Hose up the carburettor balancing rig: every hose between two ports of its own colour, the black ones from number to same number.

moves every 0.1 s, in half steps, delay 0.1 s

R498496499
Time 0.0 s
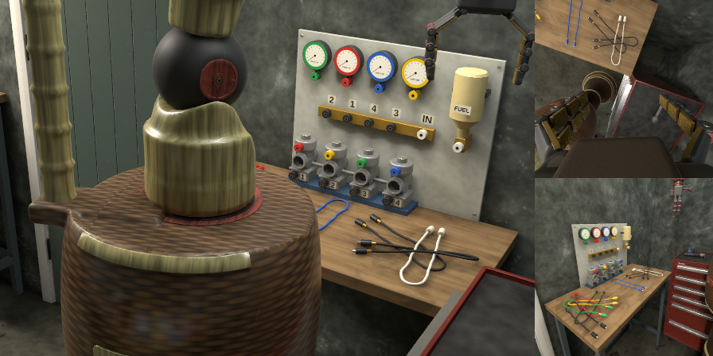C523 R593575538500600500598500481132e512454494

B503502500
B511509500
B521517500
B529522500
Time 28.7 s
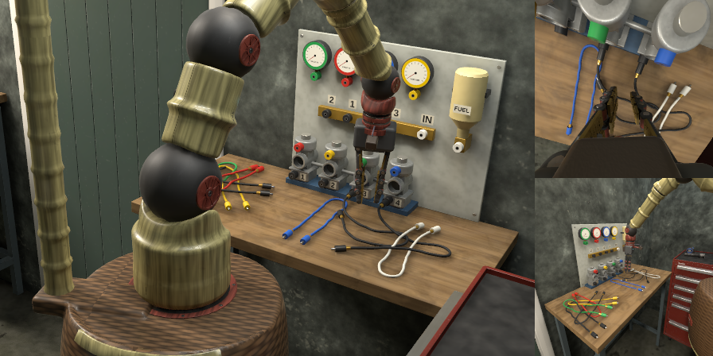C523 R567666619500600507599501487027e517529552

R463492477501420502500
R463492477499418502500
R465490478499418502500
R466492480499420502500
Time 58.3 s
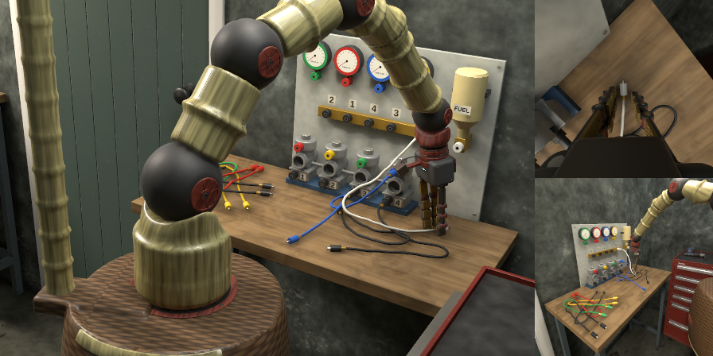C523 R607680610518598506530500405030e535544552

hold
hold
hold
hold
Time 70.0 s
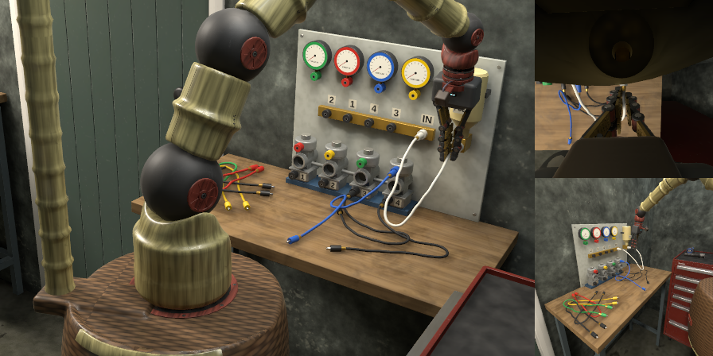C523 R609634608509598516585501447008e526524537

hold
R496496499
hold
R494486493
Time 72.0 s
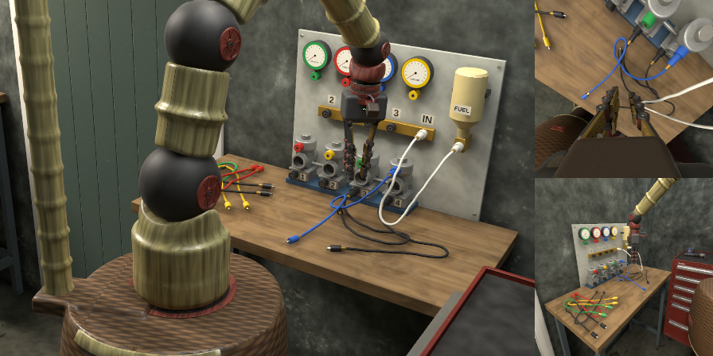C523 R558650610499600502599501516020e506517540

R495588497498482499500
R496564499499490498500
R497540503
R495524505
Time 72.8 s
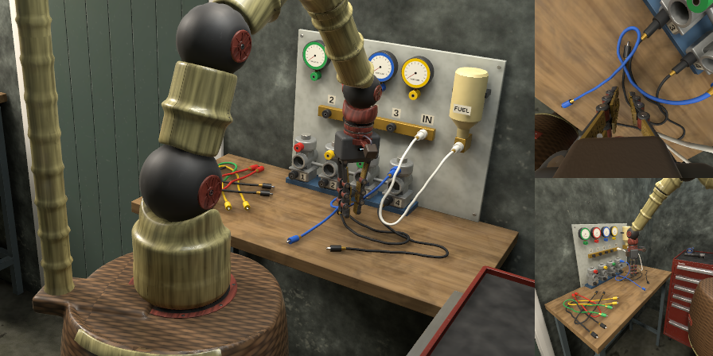C523 R557671611500600499596501527020e512528550

hold
hold
R497522505500484500500
R496548509500472500500
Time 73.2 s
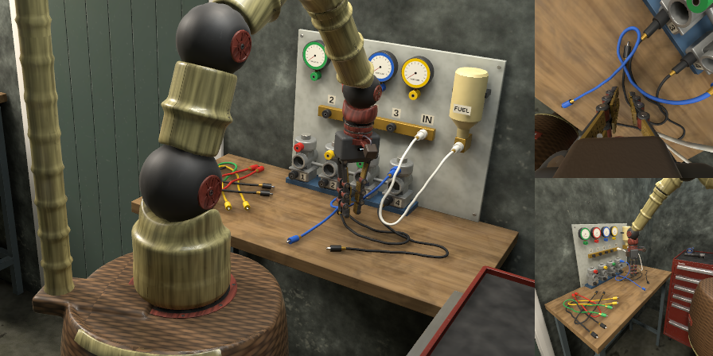C523 R557671611500600500596500528020e512528550

R496556507500476500500
R499538504
R498518499502498499500
hold
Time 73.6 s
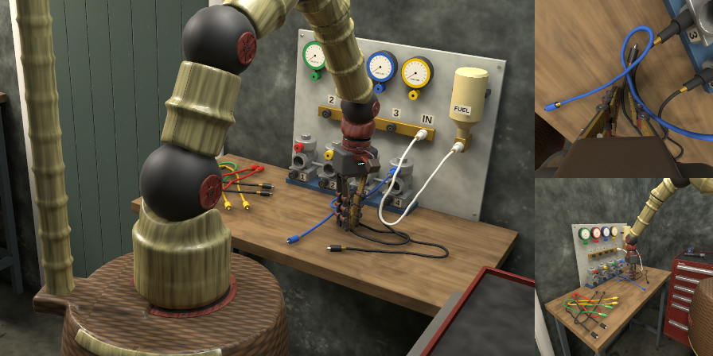C523 R557681613500600499591501540020e515534555

hold
R498496499500500500480
hold
hold
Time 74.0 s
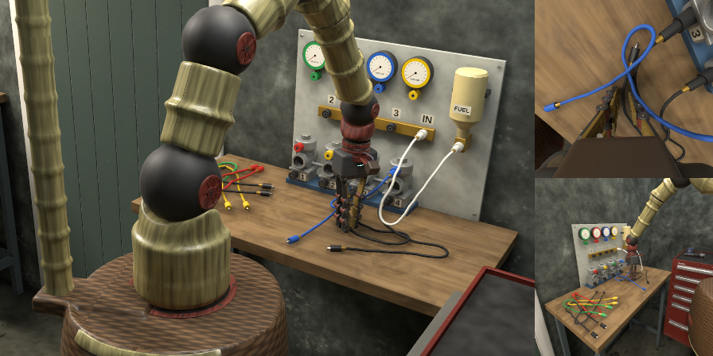C523 R556681613499600500591501540020e515534555

hold
hold
hold
hold
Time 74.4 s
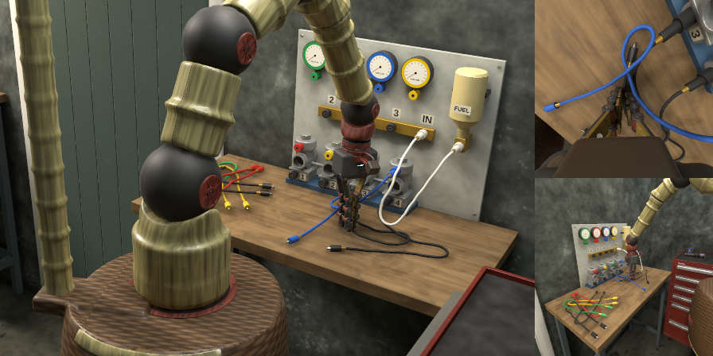C523 R556681613499600500591501540005e515534555

hold
hold
hold
hold
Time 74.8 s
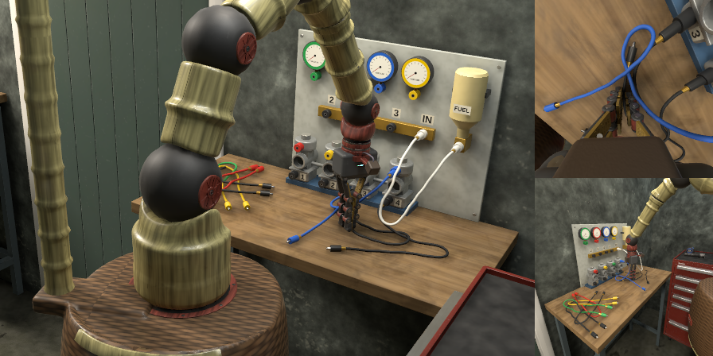C523 R556681613499600500591501540005e515534555

hold
hold
hold
hold
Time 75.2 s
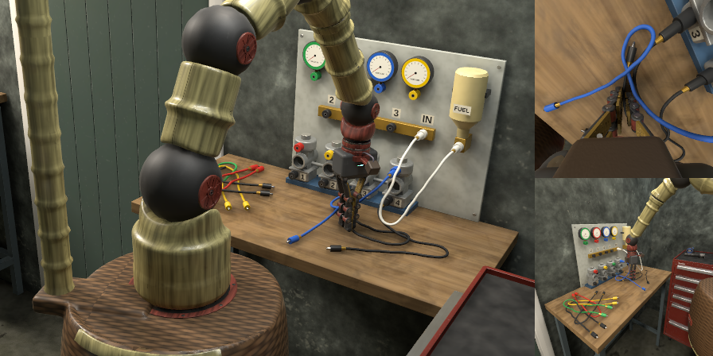C523 R556681613499600500591501540004e515534555

R500478494500494500500
R505462486500486500500
R513460470502464499500
R520476451500444500500
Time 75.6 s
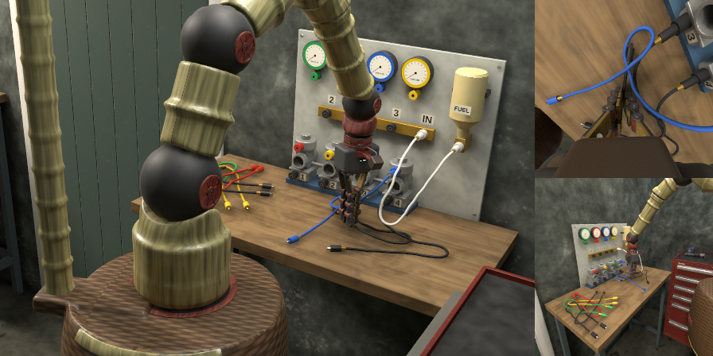C523 R557677611500600500589500546004e514532553

R527488444500430500500
R529494443498428501500
R527504445500430500500
R524514450500438500500
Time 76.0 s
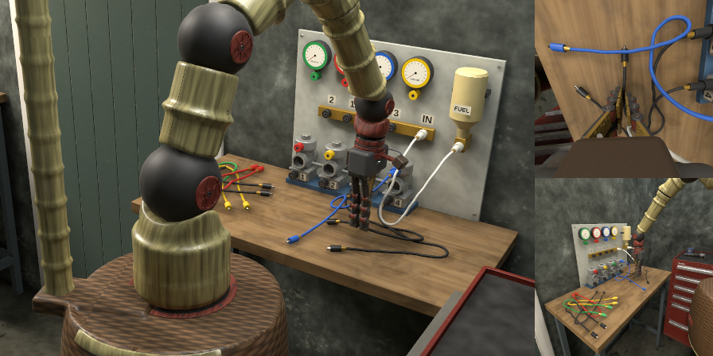C523 R563675601499600500558501582004e516529547

R514524465500460500500
R506528482499480498500
R499520496
hold
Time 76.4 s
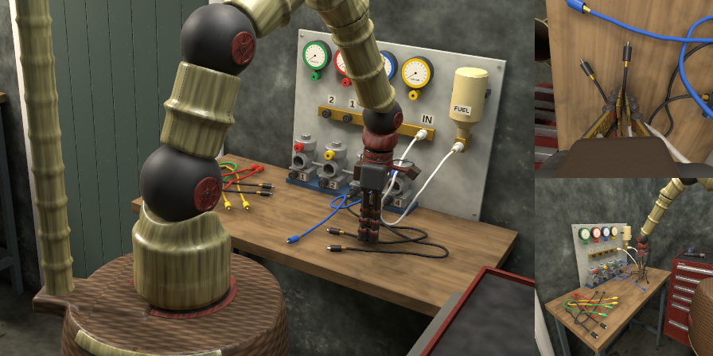C523 R566680595500600500536500593004e519530545

hold
hold
hold
hold
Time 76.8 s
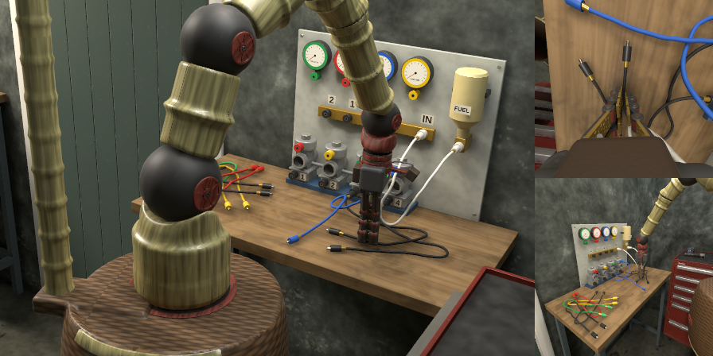C523 R566681595500600500536500593004e519531546

hold
hold
R498496499500500500513
hold
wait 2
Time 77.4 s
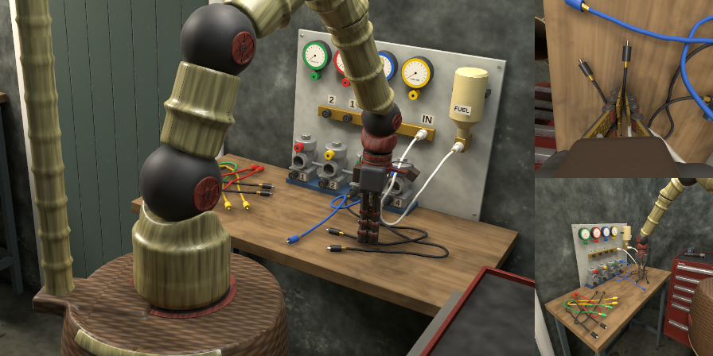C523 R566681595500600500536500593004e519531546

hold
hold
hold
hold
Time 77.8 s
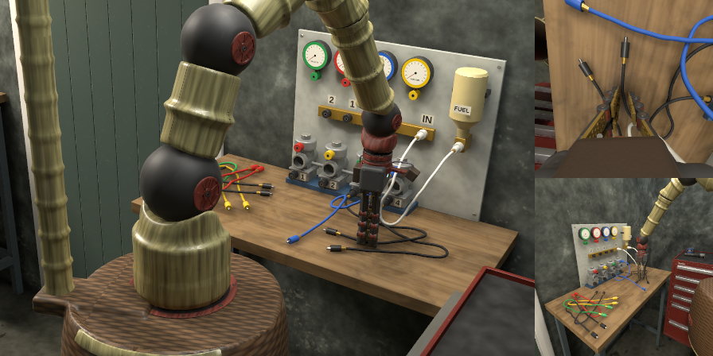C523 R566681595500600500536500593018e519531546

R497494497500500500512
R498480499
R498462499
R498438501
